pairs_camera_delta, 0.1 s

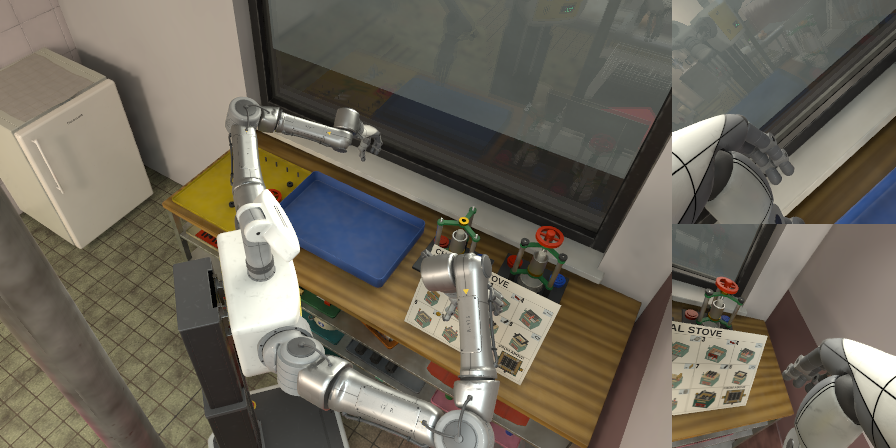R 329 211 1363, 1 68 73, 97 -19 17, 104, tips 9 -10 133, 25 112 135, 6 113 135, -11 113 131. L 123 -257 2025, 1 67 74, -68 55 -49, 43, tips 14 -21 134, 26 -80 136, 6 -80 136, -11 -43 71. Base. Camera 2407, -1 -67 -74

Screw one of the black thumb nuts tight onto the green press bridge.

R: position x=+2 y=+3 z=-1 rotation rx=+0.2 ry=-0.1 rz=+0.1 thumb thumb_x=+0 thumb_y=+0 thumb_z=+0 middle middle_x=+0 middle_y=+0 middle_z=+0 ring ring_x=+0 ring_y=+0 ring_z=+0 | L: position x=+1 y=+1 z=-3 rotation rx=+0.1 ry=-0.2 rz=+0.1 grip=+1 thumb thumb_x=+0 thumb_y=+0 thumb_z=+0 index index_x=+0 index_y=+0 index_z=+0 middle middle_x=+0 middle_y=+0 middle_z=+0 ring ring_x=+0 ring_y=+0 ring_z=+0 | base forward=+0 left=+3 turn_left=+0.8
